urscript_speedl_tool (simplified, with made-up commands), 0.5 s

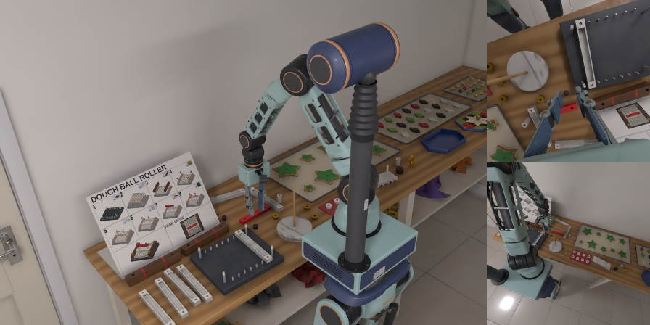R -24 1084 1466, -1 100 0, -80 -1 -60, 33. Base. Camera 1210, -3 52 85, 100 6 0

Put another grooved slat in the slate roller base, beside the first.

speedl(in_tool([-0.157, -0.165, 0.004, 0.00, 0.00, -0.05]), a=5)
rq_move(189)
set_base([0.000, 0.000, 0.000])
